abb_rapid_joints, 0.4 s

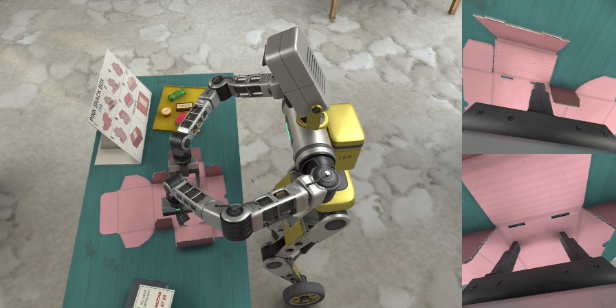R joints 71 25 -85 83 85 -70 141, 478 -34 17, -2 31 -95, -100 -6 0, 80. L joints 96 27 -112 83 -84 75 -32, 500 143 60, 1 7 -100, 100 6 1, 0. Torso joints 380. Base. Camera 386 942 1422, -5 -62 -78, -100 10 -1
T_ROB_R: MoveAbsJ [71.4,25.0,-85.2,82.5,85.0,-70.2,141.4], vmax, fine, tool0;
T_ROB_R: g_MoveTo 79.9;
T_ROB_L: MoveAbsJ [96.2,26.6,-112.3,82.9,-84.2,74.6,-31.8], vmax, fine, tool0;
T_ROB_L: g_MoveTo 0.0;
Set_torso [380.3];
Set_base [0.0,0.0,0.0];

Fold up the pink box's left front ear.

T_ROB_R: MoveAbsJ [70.2,24.4,-85.9,81.5,84.2,-68.9,140.8], vmax, fine, tool0;
T_ROB_R: g_MoveTo 79.8;
T_ROB_L: MoveAbsJ [100.1,39.0,-117.0,107.0,-89.7,71.9,-20.1], vmax, fine, tool0;
Set_torso [379.4];
